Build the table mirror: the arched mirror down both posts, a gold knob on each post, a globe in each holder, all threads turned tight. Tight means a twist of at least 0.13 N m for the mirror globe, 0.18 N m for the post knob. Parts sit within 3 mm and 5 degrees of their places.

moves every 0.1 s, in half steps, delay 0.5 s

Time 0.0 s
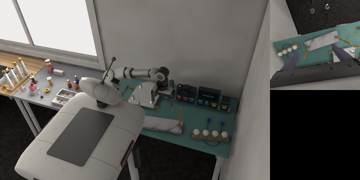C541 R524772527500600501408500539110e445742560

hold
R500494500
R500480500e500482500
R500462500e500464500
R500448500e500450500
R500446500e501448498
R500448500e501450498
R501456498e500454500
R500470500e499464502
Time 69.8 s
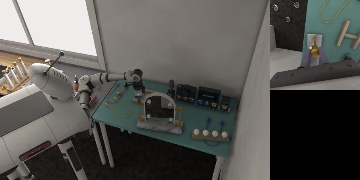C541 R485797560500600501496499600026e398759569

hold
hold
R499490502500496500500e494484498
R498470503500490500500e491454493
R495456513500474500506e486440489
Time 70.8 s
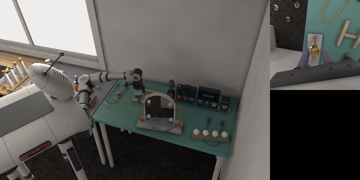C541 R485793560500600501493499600039e397752568

R455538599499388502500
R455548599499388502500
R453556595499388502500
R456560592500388503500
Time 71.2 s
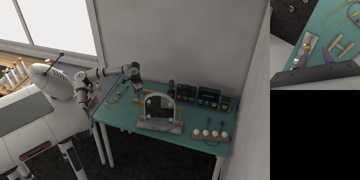C541 R481788569500600501452499588045e393748567

R452564590499388504500
R454566588500388503500
R450566586500386503500
R449566587500386503500
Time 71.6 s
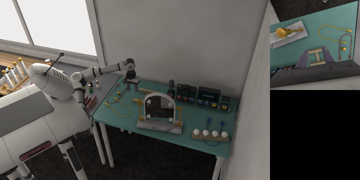C541 R471796590500600499402500520045e386749566

R446564588502388501500
R445562586503388502500
R443562585503388502500
R446562582503388502500
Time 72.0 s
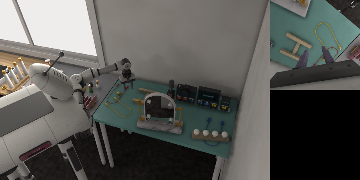C541 R463807606499600498411498454045e384752566

R452562574504396501500
R460558560504408501500
R472548542503428500500
R486532524503452500500
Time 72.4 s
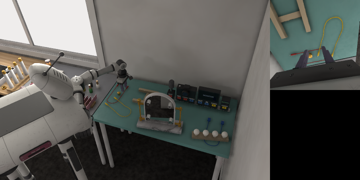C541 R452820623500600498470498405045e384758567

R493518512500474500500
R496508505500490500500
hold
hold
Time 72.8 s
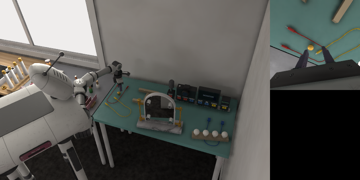C541 R442832638500600499540499408045e387765568

hold
hold
R496518499
R491536498
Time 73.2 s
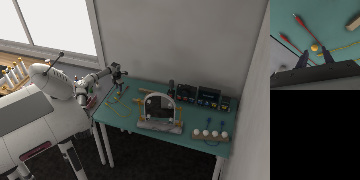C541 R440837642500600499561499420045e389768569

R491550498
R496548499
R498540499
R498528499
hold
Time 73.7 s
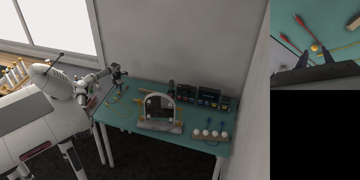C541 R439839641500600500560500420045e388769569

hold
hold
R500500500500500500492
hold
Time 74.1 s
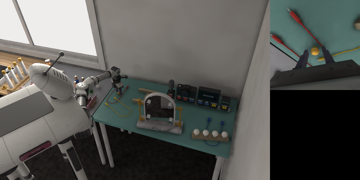C541 R439848641500600499560499420045e388773569

hold
hold
R500500500500500500492
hold
R500500500500500500492
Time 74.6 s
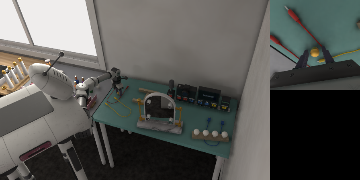C541 R438849641500600500560499420045e388773569

hold
R500500500500500500492
hold
hold
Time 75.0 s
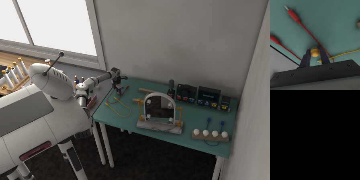C541 R438849641500600500560499420029e388773569

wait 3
R500502500
hold
hold
R509478495500494500500
R523454487499486502500
R545432472499476502500
R567430456498468503500
R589432445498464503500
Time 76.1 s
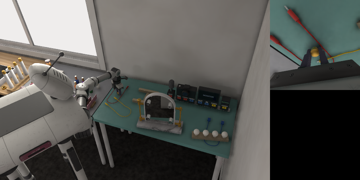C541 R438849641500600500560499420025e388774569

R602438438498462503500
R607444434498462503500
R609446433498464503500
R609446436499466502500
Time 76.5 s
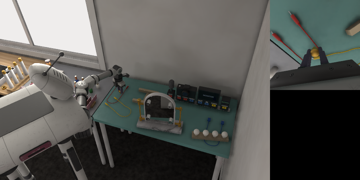C541 R446838636500600499571500430025e389767569

R611446437499464502500
R611444440500464500500
R611442440501464498500
R610440441504464498500
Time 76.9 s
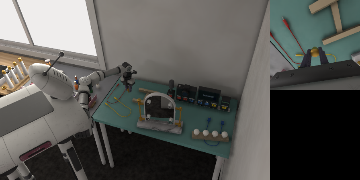C541 R465827625498600498585501448025e396761569

R608438443504462495500
R608436443504462495500
R607434444505460494500
R608432443505460494500
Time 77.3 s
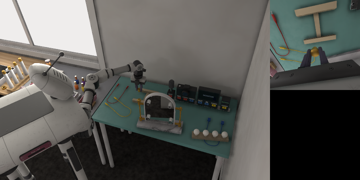C541 R487816613498600497595501470025e409755569

R605432440506458492500
R603434436503458492500
R598438430503458492500
R593444420502456494500
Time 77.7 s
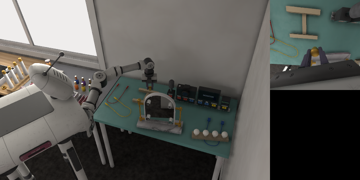C541 R508804601501600499600499495025e424749565

R589450410502456494500
R580460398500456497500
R569472389497456500500
R555490381495456503500
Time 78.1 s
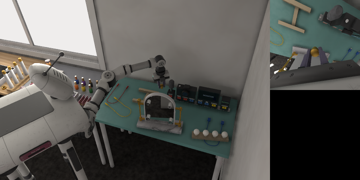C541 R530790589506600503597494524025e440743558

R542506378495456506500
R529522388494460508500
R520530406494464508500
R511530437493472505500
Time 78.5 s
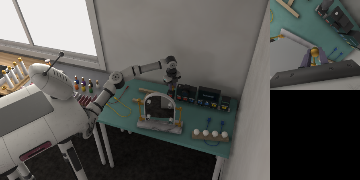C541 R547781571507600506585491552025e455738548

R504524465496482502500
R500512487
R498506496500496500500
R500500500
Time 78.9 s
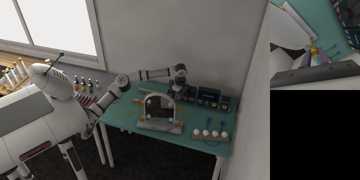C541 R555783548502600504567496574025e464737538

hold
hold
hold
R497512500
